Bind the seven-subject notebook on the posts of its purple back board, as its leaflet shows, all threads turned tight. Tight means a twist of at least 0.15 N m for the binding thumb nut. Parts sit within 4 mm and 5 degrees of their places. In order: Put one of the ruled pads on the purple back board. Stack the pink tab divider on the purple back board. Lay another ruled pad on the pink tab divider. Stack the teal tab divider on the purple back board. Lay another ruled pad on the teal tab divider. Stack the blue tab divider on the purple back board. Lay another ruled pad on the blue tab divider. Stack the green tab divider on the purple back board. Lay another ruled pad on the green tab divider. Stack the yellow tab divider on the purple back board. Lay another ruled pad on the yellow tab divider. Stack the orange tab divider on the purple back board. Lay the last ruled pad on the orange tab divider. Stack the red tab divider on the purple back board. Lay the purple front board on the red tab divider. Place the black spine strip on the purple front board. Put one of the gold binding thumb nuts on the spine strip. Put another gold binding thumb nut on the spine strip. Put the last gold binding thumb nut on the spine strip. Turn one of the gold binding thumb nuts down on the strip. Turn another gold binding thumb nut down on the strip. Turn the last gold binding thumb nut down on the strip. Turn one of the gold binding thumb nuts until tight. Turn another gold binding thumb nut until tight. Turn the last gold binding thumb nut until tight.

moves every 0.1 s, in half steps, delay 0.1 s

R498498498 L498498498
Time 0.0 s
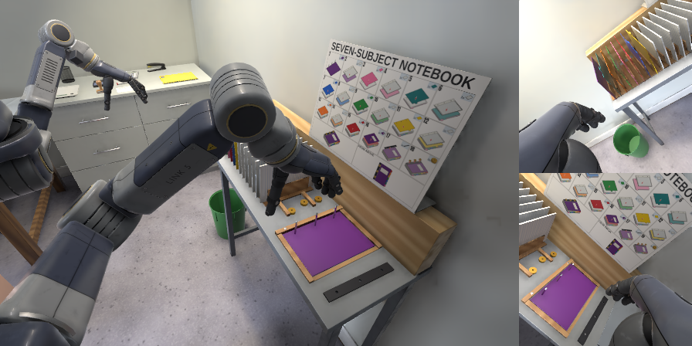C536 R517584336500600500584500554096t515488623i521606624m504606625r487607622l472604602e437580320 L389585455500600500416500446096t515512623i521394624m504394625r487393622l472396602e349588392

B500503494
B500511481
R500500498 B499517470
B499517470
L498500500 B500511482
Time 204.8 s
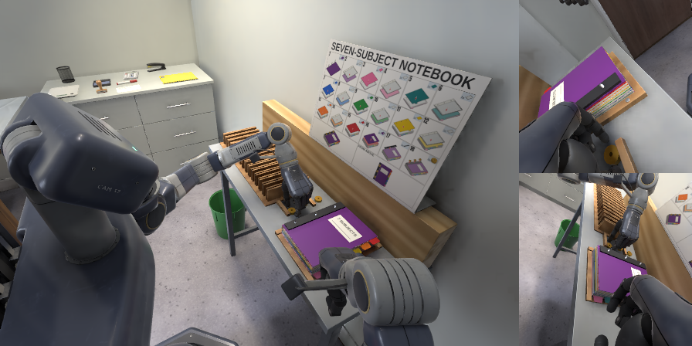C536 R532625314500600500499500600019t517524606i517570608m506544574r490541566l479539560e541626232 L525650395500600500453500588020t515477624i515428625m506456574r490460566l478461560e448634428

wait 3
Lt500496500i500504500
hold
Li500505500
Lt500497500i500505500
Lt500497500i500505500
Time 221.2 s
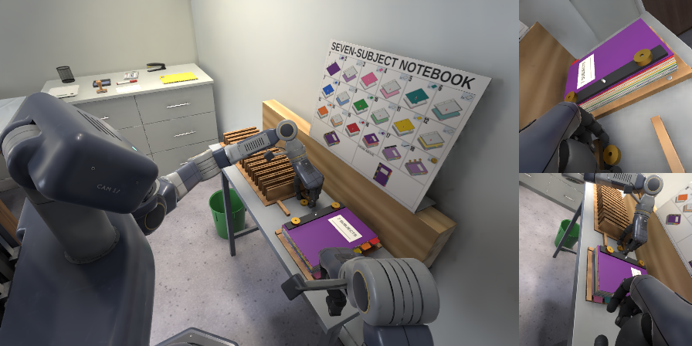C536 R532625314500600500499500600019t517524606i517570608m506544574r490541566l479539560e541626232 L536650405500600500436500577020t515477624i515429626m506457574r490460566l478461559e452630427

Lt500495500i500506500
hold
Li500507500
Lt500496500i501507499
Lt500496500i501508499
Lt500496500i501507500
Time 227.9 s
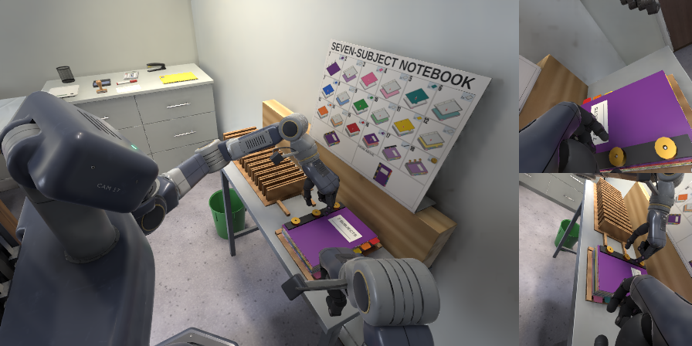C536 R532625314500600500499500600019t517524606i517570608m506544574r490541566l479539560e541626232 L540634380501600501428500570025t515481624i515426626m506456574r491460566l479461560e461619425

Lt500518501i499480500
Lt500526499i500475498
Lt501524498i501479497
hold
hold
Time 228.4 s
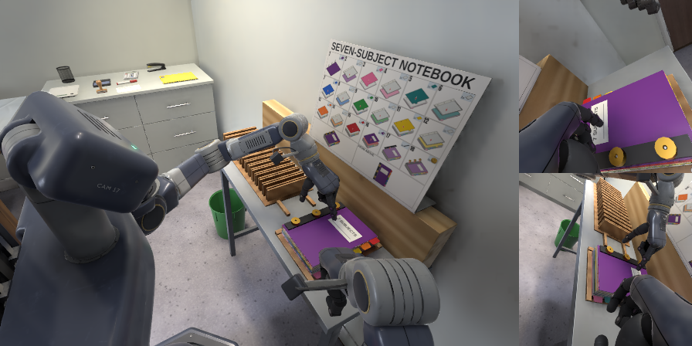C536 R532625314500600500499500600019t517524606i517570608m506544574r490541566l479539560e541626232 L540634380501600501428500570067t515509624i515397624m506456574r491460566l479461560e461619425

hold
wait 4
L500498500502498498500t500494501i500506501
L503498503505498497500t500485501i500516501
L509500506505498495500t500485499i500516497
L515500507508496494500t500488495i500513491
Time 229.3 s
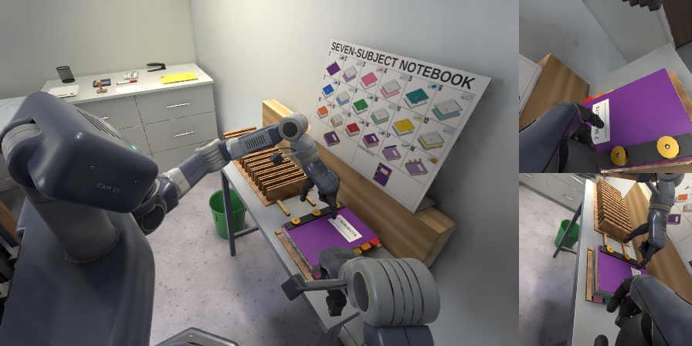C536 R532625314500600500499500600019t517524606i517570608m506544574r490541566l479539560e541626232 L542634381503600503427500569050t516499624i515410624m506456574r491460566l479461560e461619425

L517498508508494492500t500490489i501513483
L519498508508496492500t500489484i501511486
L519498508510496492500t500490487i501510492
L517498508510494492500t501488492i500503498
L517500508508494492500i501505500
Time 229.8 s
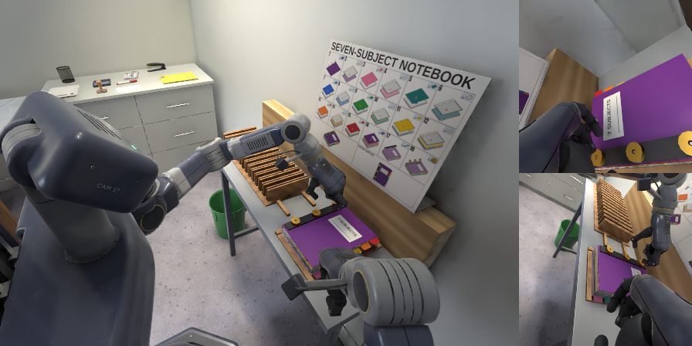C536 R532625314500600500499500600019t517524606i517570608m506544574r490541566l479539560e541626232 L547633384509599512425499566027t516483608i516426608m506456574r491460566l479461560e462617425

L519500508508496492500t500496499i501507498m500500499l500500499
L519500508510496492500t499502500i500503500m499500500l500501500
L519498508510494490500t500500501m500500501
L517498508510494490500t501499500m500500501e498490502
L517498508508496492500t501496499i501505499m500500499l500499499
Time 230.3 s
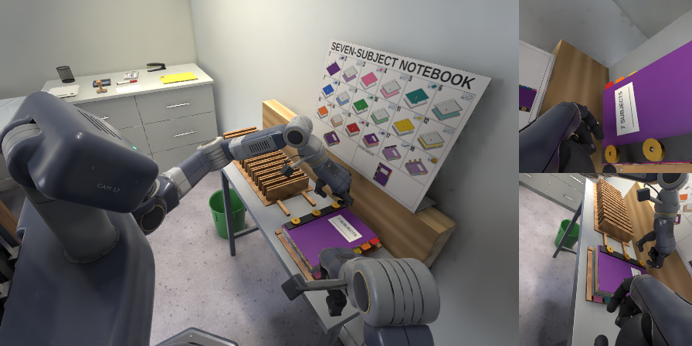C536 R532625314500600500499500600019t517524606i517570608m506544574r490541566l479539560e541626232 L553633387516597521421499562020t516478607i517430607m506456574r491460566l479462560e463616424

L515500507508494494500t501489496i502512495m500500497r499500497l501499498
L513502507508490494500t500499500i500499500m501500500r499500501l500499500
L507504504505482495500t500502501m500500501r500500501l500500501
L504506501503476497500r500500502
L500506500500474498500
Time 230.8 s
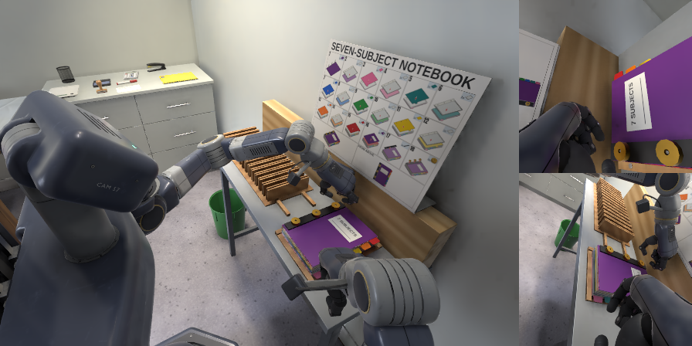C536 R532625314500600500499500600019t517524606i517570608m506544574r490541566l479539560e541626232 L556634389518594529415500552015t517474606i517431607m506456574r490460566l478461559e463614424

L498506502500472500500
L498508502500472500500
L498510500500472500500e507488495
L498512500500478500500
L498514500502486500500
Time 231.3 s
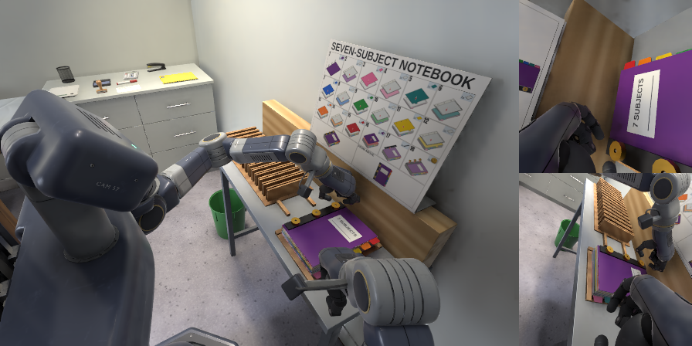C536 R532625314500600500499500600019t517524606i517570608m506544574r490541566l479539560e541625232 L556637389510594533404500528017t517476606i517430607m506456574r490460566l478461560e465612423

L498518500500492500500
L498518500
L498514502
L498508500
L498502500
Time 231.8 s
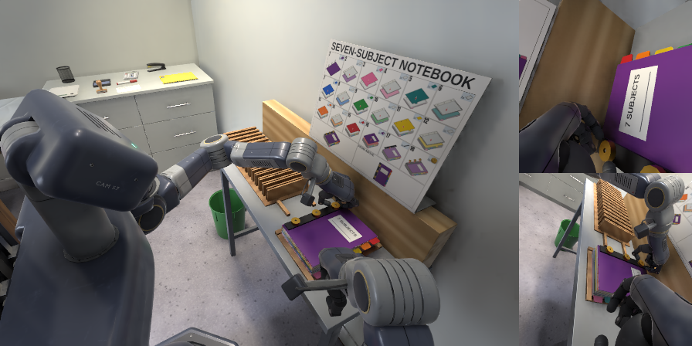C536 R532625314500600500499500600019t517524606i517570608m506544574r490541566l479539560e541625232 L556642389508594533403500523017t517476606i517430607m506456574r490460566l478461560e466613423

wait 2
Lt500495500i500504500
L498500498500502500500
Li500504500
L498498500500504500500t500502500i501504500
L498498500500506500500i500505501
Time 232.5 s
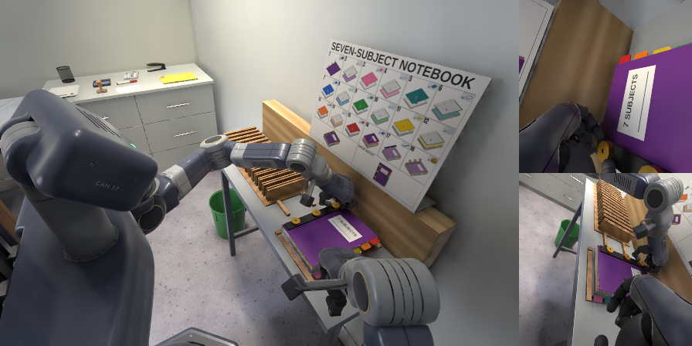C536 R532625314500600500499500600019t517524606i517570608m506544574r490541566l479539560e541625232 L556642389508594533403500524013t517473607i517433607m506456574r490460566l478461560e466614423

L498500500500510500500
L498500500500526500500t500498499i500502499
L496500499500546500500t500492497i501506496m500500498r500500498l501500498e481510512
L496500501500566500500t501487496i502510494m500500497r500500497
L498498502500582500500t501487496i502511494m500500497l501500497e491526504
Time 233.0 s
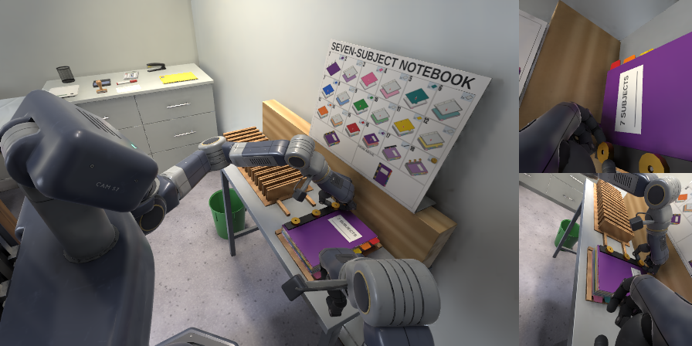C536 R532625314500600500499500600019t517524606i517570608m506544574r490541566l479539560e541626232 L556642389515594531410500544011t517473606i518437607m506457573r490460566l479461559e463615424

L498498500500592500500t501487495i503514493m500500497r500500497
L498500500500596498500m500500497r500500497l501500497
L498500498500598500500m500500497
L498502498500600500500i502515492m500500497r500500497l500500498e566480455
L498500498500582500500m500500497l500500498
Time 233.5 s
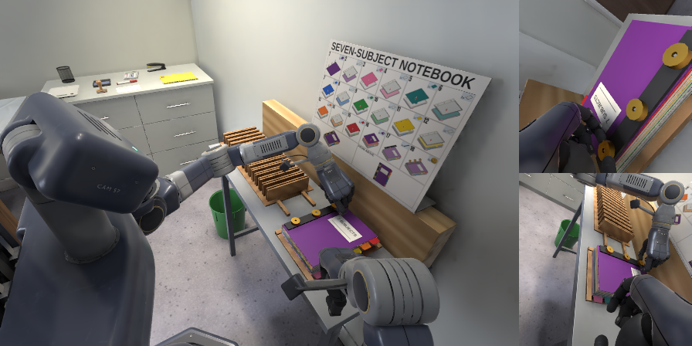C536 R532625314500600500499500600019t517524606i517570608m506544574r490541566l479539560e541626232 L557642388533594509475500597009t519470606i519437608m506456568r490460561l479461555e468621421

L497500497500542500500
Lt498488495m500500497r500499498l500499498
L495500497
hold
L498498500500500500500m500499499r500499498l500499499
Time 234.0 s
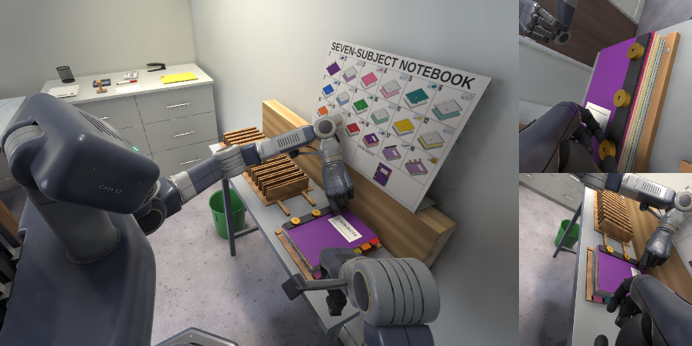C536 R532625314500600500499500600019t517524606i517570608m506544574r490541566l479539560e541626232 L557641388535594494512501599009t520470606i517436609m506456564r490459558l479460552e475618415

hold
hold
Lr499498499l500499499
Lt498492497i502510494r500499500
L497500497504500501500t500498499i501503499r500501500l500500501
L497500497504498501500t500501500i500499500l500501501
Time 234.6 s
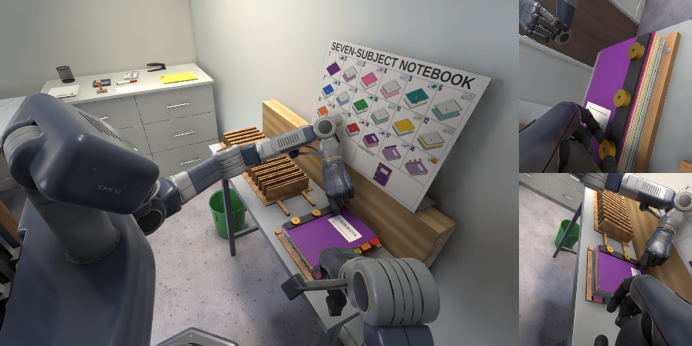C536 R532625314500600500499500600019t517524606i517570608m506544574r490541566l479539560e541626232 L557641388535594495512501599009t520470606i517436609m506455563r490458556l478458551e475618415

L496500499502492500500t500503500i500497500r500501500
L496502499502474500500t499504500i499496500
L498502500502438500500t499506500i499493500m500500501r500500501l501500501
L498500502500408500500t498505500i499496499m500501505r500502503l500500503e441510544
L498496502498402500500t498502500i500498499m500502507r500501505
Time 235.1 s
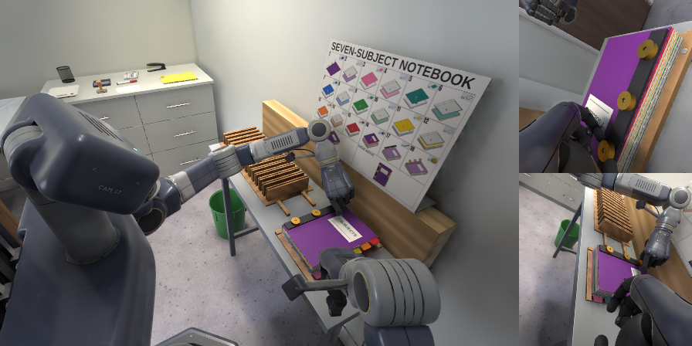C536 R532625314500600500499500600019t517524606i517570608m506544574r490541566l479539560e541626232 L557642388533594509478499598018t519476606i517430609m506456564r490459557l478459552e466620422

L498498500498404498500m500501507l500501502
L498498498500408498500t499499500m500500506r500500503l501502504
Re500500500 L498498500500412500500r500499504e510490494
L500498500498422498500m500499503e531522480
L500498500498454498500r500499503l500500502
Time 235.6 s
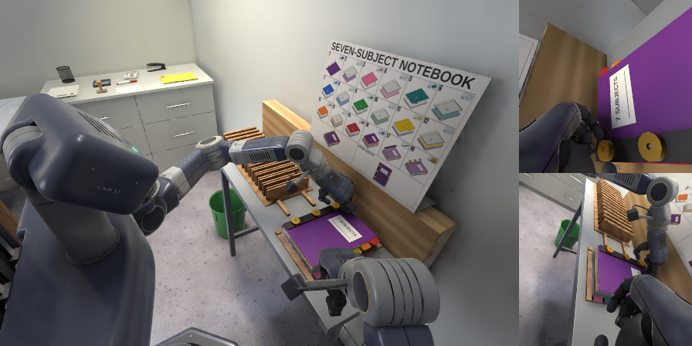C536 R532625314500600500499500600019t517524606i517570608m506544574r490541566l479539560e541626232 L556642389517594530415499552018t517477606i517430608m506457573r490460563l478461557e462617425

Lm500500501r500500502
hold
hold
Lt500495500i500506499
L498500500500502500500
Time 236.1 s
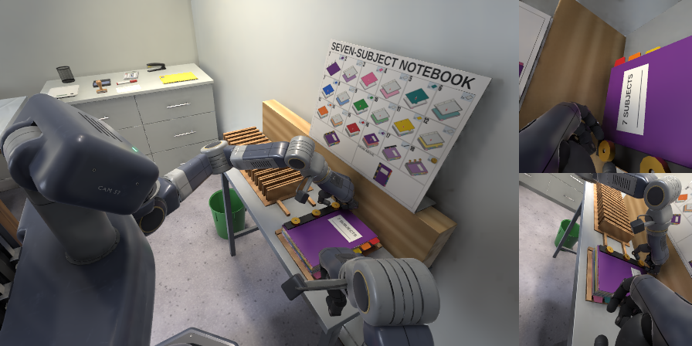C536 R532625314500600500499500600019t517524606i517570608m506544574r490541566l479539560e541626232 L556642389512594532406500534017t517476606i517431608m506457574r490460566l478461559e465619423

Li501505500
L498500502500504500500i500505500
L498500502500506500500t500503500i501505500
L498500502500510500500i501505500
L498500500500526500500t500499499i500502499
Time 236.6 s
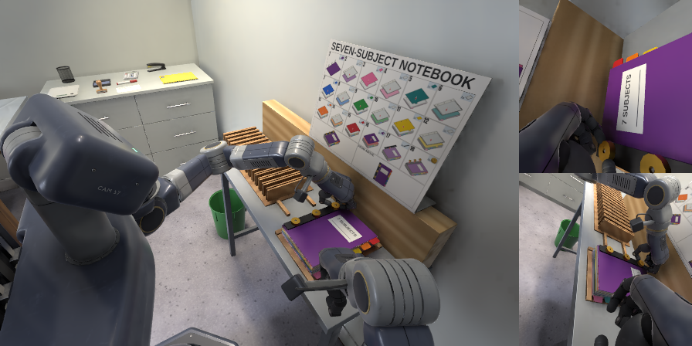C536 R532625314500600500499500600019t517524606i517570608m506544574r490541566l479539560e541626232 L557642389513594532407500538012t517474606i518437608m506457574r490460566l478461559e465619423

L496500499500546500500t501492498i501506497m500500498r500500498l501500499
L496502499500568502500t501486496i502511494m500500497r500500497l501499497
L496500499500586502500t501486495i502513493m500500497
L496500499500596500500i503514493m500500497r500500497l501500497
L498500500500598498500t502487495m500500497r500500497l500500498
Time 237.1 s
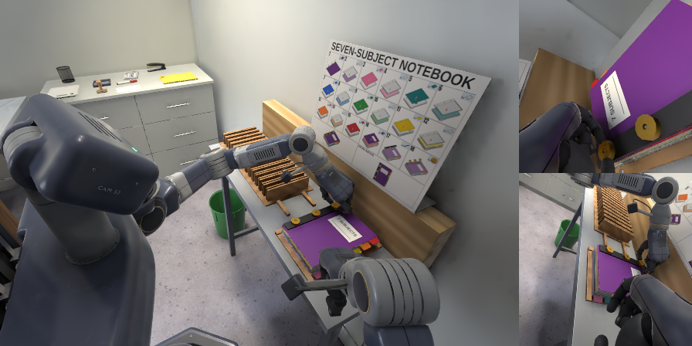C536 R532625314500600500499500600019t517524606i517570608m506544574r490541566l479539560e541626232 L557642388529594516453499588009t516471606i518437608m506457571r490460563l479460556e466625422

L498500500500596498500m500500497l500500498
L498500500500590500500t503487494m500500497r500500497l500500498e562462455
L496500499500556500500
Lm500500497r499499497l500499498
L492502500502504500500
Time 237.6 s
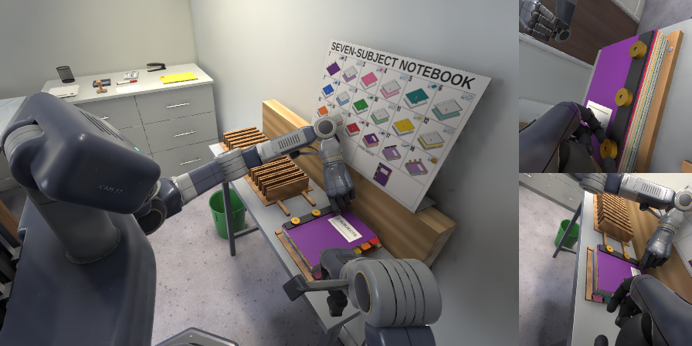C536 R532625313500600500499500600019t517524606i517570608m506544574r490541566l479539560e541626232 L558641387535594495512501599009t518470606i519437608m506457567r491460559l479460553e476620414

Lm500500497l500499498
Lm500499498r500499498
L496498499500500500500
hold
Lm500499499r500498499l500499500
hold
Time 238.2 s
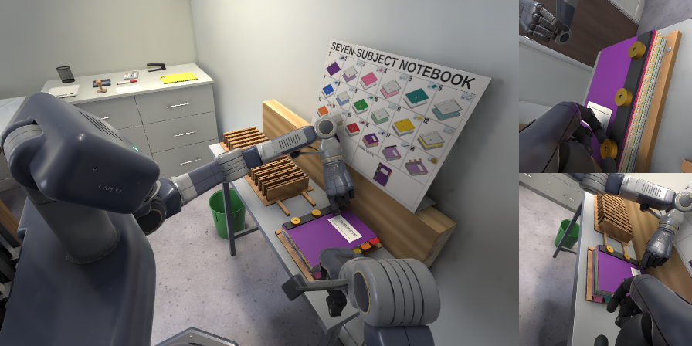C536 R532625314500600500499500600019t517524606i517570608m506544574r490541566l479539560e541626232 L558641387535593494513502599009t518470607i519437608m506456563r490458556l478459551e477620414

L498498500500500500500
hold
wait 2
L496500499t501488495
L494500501502498500500t500494498i500507497
L492502500503496503500t500501500i500500501
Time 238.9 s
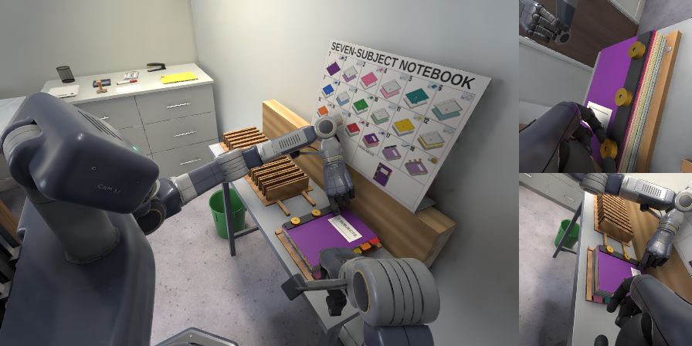C536 R532625314500600500499500600019t517524606i517570608m506544574r490541566l479539560e541626232 L558641387535593494513502599009t518470607i520437608m506455563r490457556l478458551e477620414

L492502500503492503500t500502500i500498500
L494502501502482500500t501503500i500497500
L496504501502452500500t501504501i500496500
L498502502502424500500t500506500i499492500m500501503r500502502l500501502e448526537
L500500502500412500500t499504499i498492500m500502507r500501504l501502503
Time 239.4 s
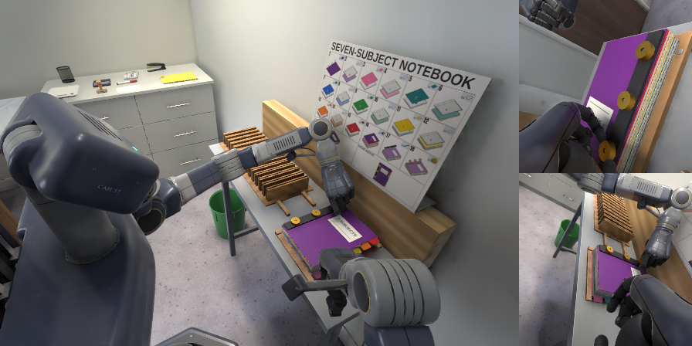C536 R532625314500600500499500600019t517524606i517570608m506544574r490541566l479539560e541626232 L557642388534594503493500600013t518474607i519436608m506455563r490457556l478458551e473623417

L500498500498408498500t499501499i498496500m500502507r500502507l501502506
L498498500500408498500t500499499i499500499m500501507l500501504e468488522
L498498500500410498500m500500505r500500504
L498498500498410498500i500501500r500500502l500500502
L498498498498416500500m500499502r500500502e523462489
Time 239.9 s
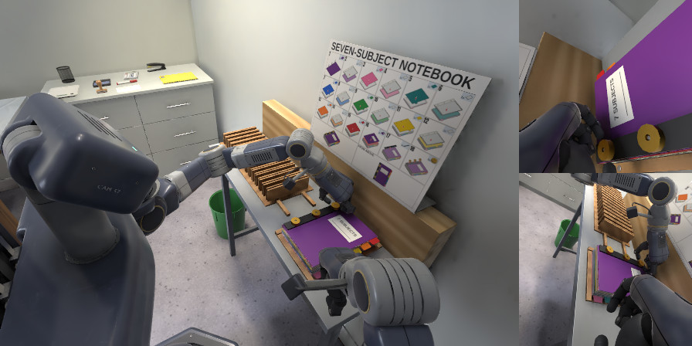C536 R532625314500600500499500600019t517524606i517570608m506544574r490541566l479539560e541626232 L557642389520594528420499560018t517477606i517429607m506457572r490459563l478460557e463622424

L498498500500448500500
L498498500500482498500r500500502l501500501
Lr500501501
Lr500501501
Lt500496500i500504500l500501501
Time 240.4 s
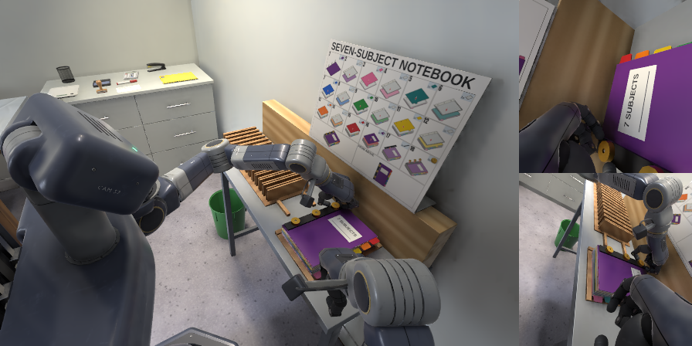C536 R532625314500600500499500600019t517524606i517570608m506544574r490541566l479539560e541626232 L556642389509594534403501523019t517477606i517430608m506456574r490459566l479460559e466617422

Lt500495500i500505500
L498500500500502502500i500505500
Li500505500
L498500502500502500500t500503500i501505500
L498500502500506500500i501505500
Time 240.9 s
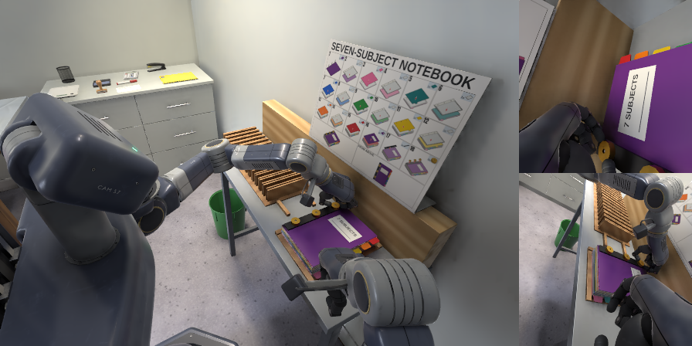C536 R532625314500600500499500600019t517524606i517570608m506544574r490541566l479539560e541626232 L556642389508594533403500524012t517473606i517434608m506456574r490460566l479461560e466617422

L498500500500512500500i501505500
L498500500500526500500t500495499i500504498m500500499r500500499l500499499
L496502499500544500500t501489496i501508495m500500497r500500497l501500498e481514510
L496502499500566500500t501485495i502512493l501500497e479516512
L496500499500584500500m500500497r500500497l501500497
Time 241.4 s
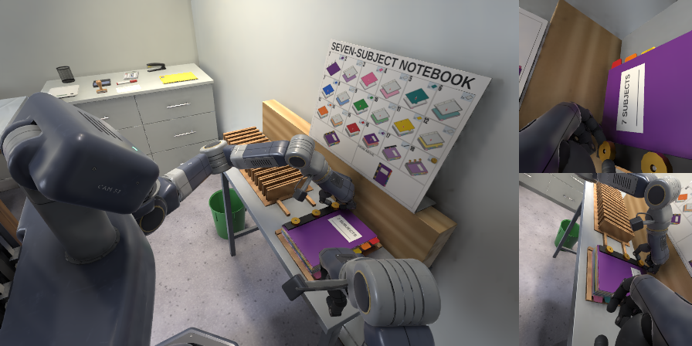C536 R532625314500600500499500600019t517524606i517570608m506544574r490541566l479539560e541625232 L557642389515594531410500544010t517472606i518438607m506456573r490460565l479461559e464619424

L496500499500592500500t502487495i503514493m500500497r500500497
L498500500500596500500m500500497r500500497l501500497
L498500500500598500500m500500497r500500497e546496469
L496502499500600500500m500500497r500500497l500500498
L496502499498582500500e554466459
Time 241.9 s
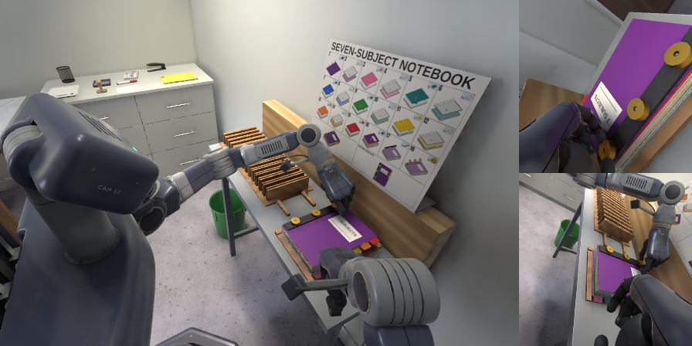C536 R532625314500600500499500600019t517524606i517570608m506544574r490541566l479539560e541626232 L557642388534594506484499599009t517471607i519437608m506456568r491460560l480461554e472621418

L496500499498542500500i501514493m500500497r500499498l500499498
hold
hold
Lm500499498r499499499l500499499
Lt502493497i502508496m500499499r500499499
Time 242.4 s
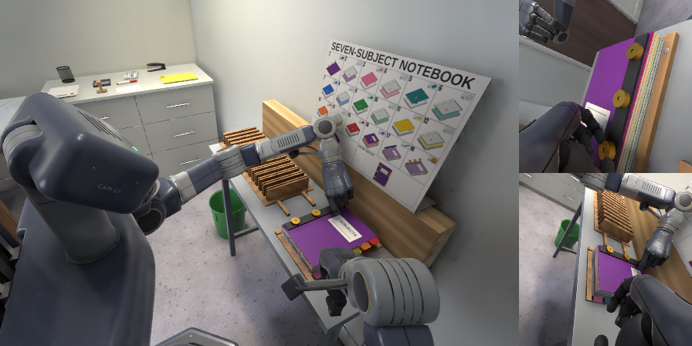C536 R532625314500600500499500600019t517524606i517570608m506544574r490541566l479539560e541626232 L557642388534594496512500599009t516471607i518437608m506456564r490459557l479460552e475618415

Lt500499500i500501500m500500501r500500501l500500501
L498502500500496500500t500501500i500499500r500501501l500501501
L496502499500490500500t499503501i499497500
L498502502500470500500t500504500i500496500
L500502502502436500500t500506501i499493500m500501502r500500501l501500501
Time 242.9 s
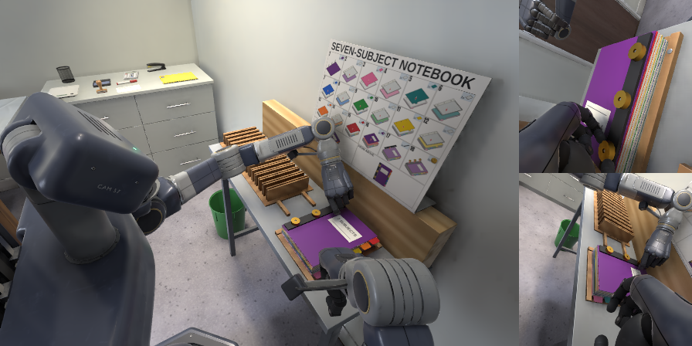C536 R532625314500600500499500600019t517524606i517570608m506544574r490541566l479539560e541626232 L557642388534594498506500600012t516473607i518436608m506456565r490460558l479460552e474619416

L498500502500412500500t500505499m500501505r500500503l500500502e441514542
L498496500498404500500t501501499i500497500m500500506r500501504l500500504
L498496500500404498500m500500506
L498498498500408498500i500501500m500500504r500500502l500500503
Re500500500 L498498498498410498500m500500503r500500502e507480497
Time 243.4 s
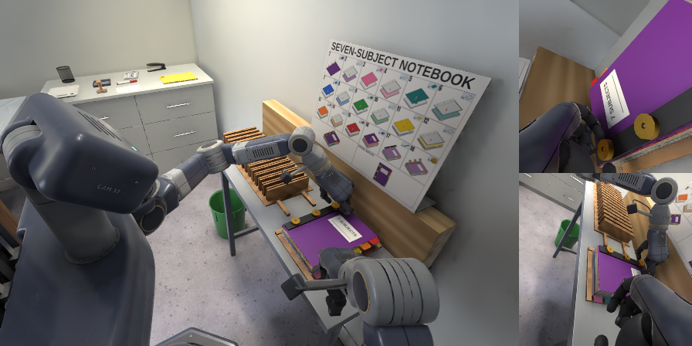C536 R532625314500600500499500600019t517524606i517570608m506544574r490541566l479539560e541626232 L557642389522594527424499565018t517476606i517430608m506457572r490461562l478460557e461618425

L498498500500406500500r500500502l500500502
L498498500500418498500r500500502
L500496500500456498500
Lr500499501l501500501
L498500502r500499501l501501501
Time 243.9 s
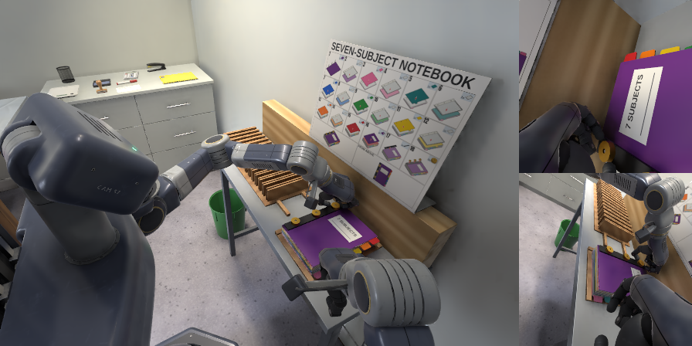C536 R532625313500600500499500600019t517524606i517570608m506544574r490541566l479539560e541625232 L556642389505594534401500516018t517476607i517430608m506457574r490461565l478460559e467613422

L496500499500500500500
hold
hold
L498500500500502500500t501495500i501505500
hold
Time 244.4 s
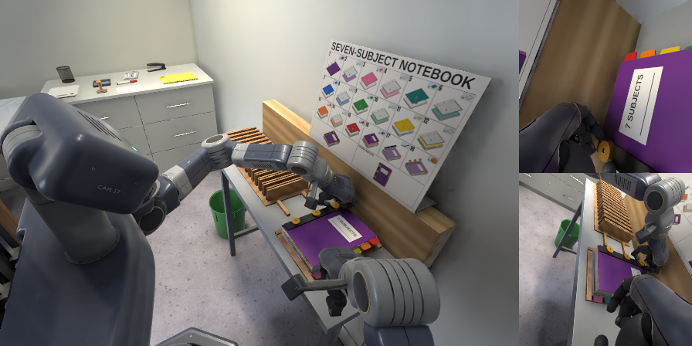C536 R532625314500600500499500600019t517524606i517570608m506544574r490541566l479539560e541625232 L556642389505594534401500516018t517476606i517430608m506457574r490460566l479461560e467613422

L498500502500502500500i501505500
L498500502500502500500t500502500i500505500
L498500500500506500500i500505501
L498500500500512500500t500502500i499500500
L496500499500526500500t500495498i501504497m500500499r500500499l500500499
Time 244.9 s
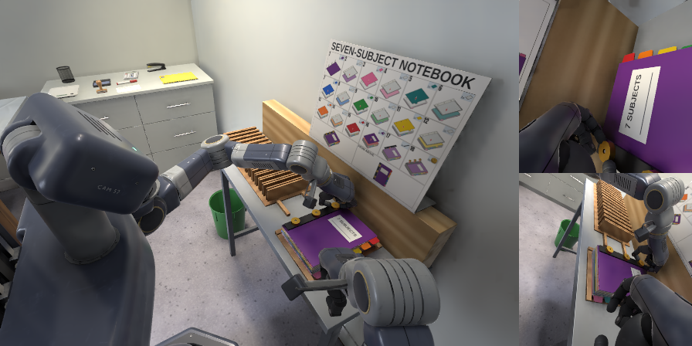C536 R532625314500600500499500600019t517524606i517570608m506544574r490541566l479539560e541626232 L556642389507594534402500520013t517475607i518437608m506457574r490460566l479461560e466613422

L496502499500544500500t501489496i502509495m500500497r500500497l500500497e478514514
L496500499500566502500t501486495i503512494
L496500499500582502500t501488496m500500497r500500497l501500497e486530507
L496500499498590500500t501487495i502514494m500500497r500500497l501499497
L496500499498592500500m500500497
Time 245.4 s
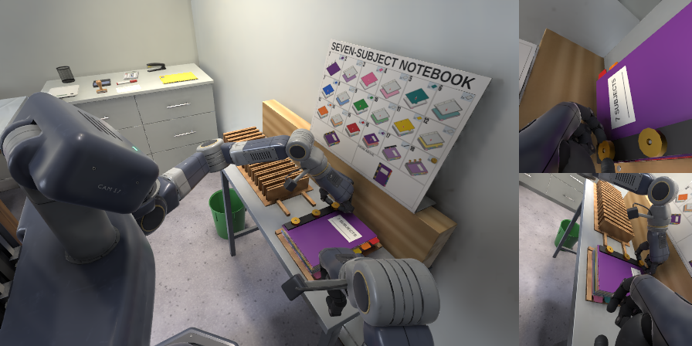C536 R532625314500600500499500600019t517524606i517570608m506544574r490541566l479539560e541626232 L557642389523594525428499570009t516471606i519437607m506457570r491460562l479461556e462618425

L496500499500594500500t503487494m500500497r499500497l500500498e539514474
L498500500500598500500m500500497r499500497l500500498
L498500500500598500500e564466453
L498500500500564498500m500500497r500499498l500499498
L498500500500524498500
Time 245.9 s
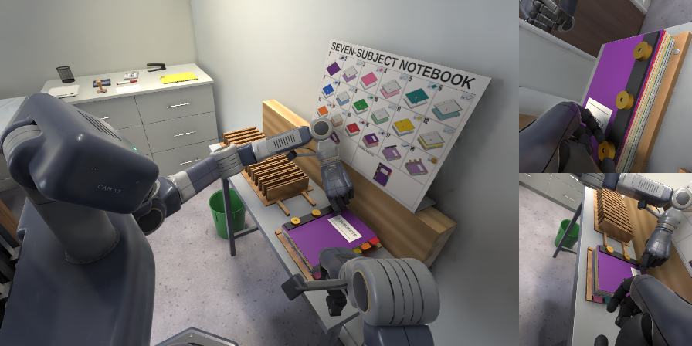C536 R532625314500600500499500600019t517524606i517570608m506544574r490541566l479539560e541626232 L557642388534594496511500599009t517471607i518437608m506456565r490460558l479460552e475617416

L496500499500504500500
Lm500499498r500499499l500499499
Lt501490495i502511494m500499499
Lt501496498i501505498
L498500500502496500500t500501500i500499500m500501501r500501501l500501501
L498500500502492500500t500502500i500498500
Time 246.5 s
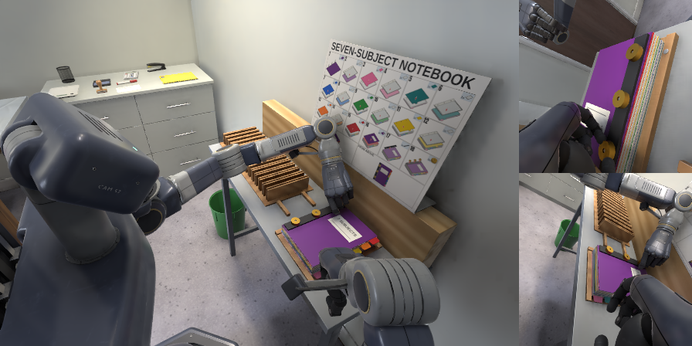C536 R532625314500600500499500600019t517524606i517570608m506544574r490541566l479539560e541625232 L557642388534594495513500599010t517471607i518437608m506456563r490459556l478459551e475617416

L498500500500482500500t500504500i500497500
L500502500500450500500t500505500i500496500
L500500502500418500500t500505500i499494500m500500504r500500503l501501502e441512544
L498498502500406498500t500502500i499496500m500500506r500501504l501502503
L496496499500406498500m500500506l501501505
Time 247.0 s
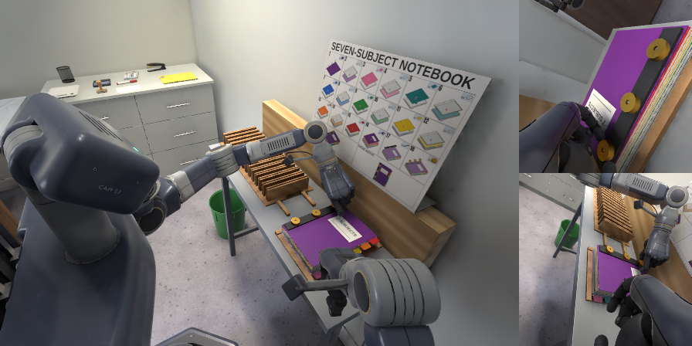C536 R532625314500600500499500600019t517524606i517570608m506544574r490541566l479539560e541626232 L557642389531594512467499594018t517477607i517431608m506457566r490460559l478461553e464619423

L498496498500410498500m500500506r500499504
Re500500500 L498498500500412498500t500499500r500499504e495476503
Re500500500 L498500500500410498500m500500503l500500502e524500487
L498498500498404500500
L500496500498418498500r500500502l500500502
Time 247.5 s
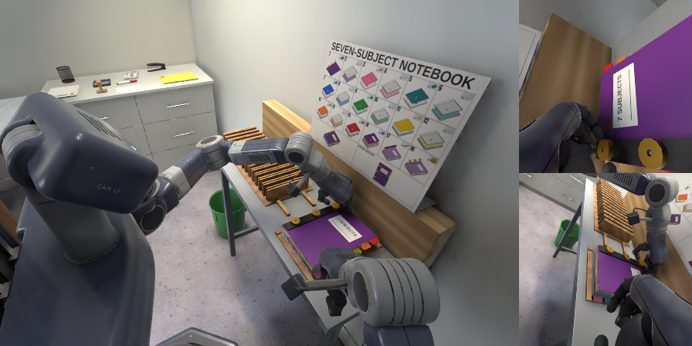C536 R532625314500600500499500600019t517524606i517570608m506544574r490541566l479539560e541625232 L556642389514594532410499543018t517477607i517430608m506457573r490460564l479461558e463616424

L498498498500458498500t501499499
Lt502498498
Lt501499499
hold
hold
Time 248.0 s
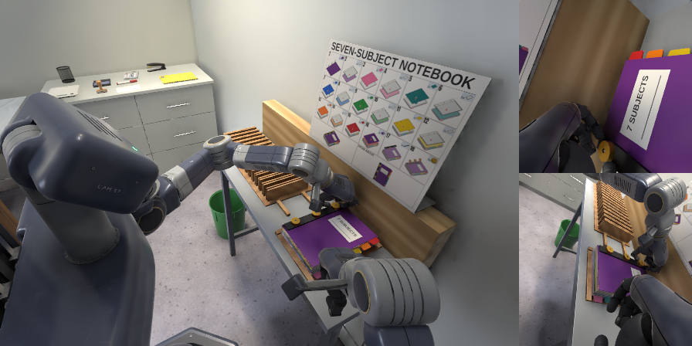C536 R532625314500600500499500600019t517524606i517570608m506544574r490541566l479539560e541625232 L556642389503594534400500508018t517476606i517430608m506457574r490460566l479461560e468613421

hold
hold
L498502500
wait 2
Lt500497500i500503500
Lt500496500i500505500
L498500500500502500500t500496500
L498500502500504500500t500497500i500505500
L498500502500506500500t500503500i501504500
L498500500500510500500t500503500i501504500
